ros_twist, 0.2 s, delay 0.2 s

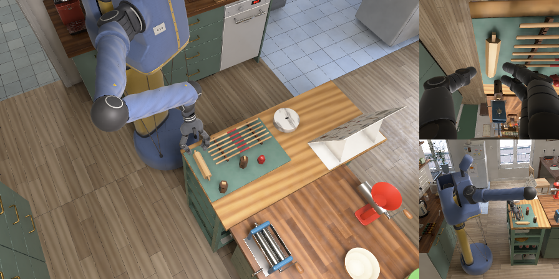R 590 -320 1024, 36 -20 -91, 48 88 0, 54, tips 0 -39 176, 15 37 178, -15 37 178. Base. Camera 1073 -910 2419, -29 42 -86, 80 60 3

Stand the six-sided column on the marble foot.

twist: {linear: {x: 0.009, y: -0.008, z: -0.034}, angular: {x: 0.00, y: 0.00, z: 0.00}}
gripper: {position: 0.054}
thumb: {thumb_x: 0.000, thumb_y: 0.000, thumb_z: 0.000}
index: {index_x: 0.000, index_y: 0.000, index_z: 0.000}
middle: {middle_x: 0.000, middle_y: 0.000, middle_z: 0.000}
cmd_vel: {linear: {x: 0.000, y: 0.000}, angular: {z: 0.00}}
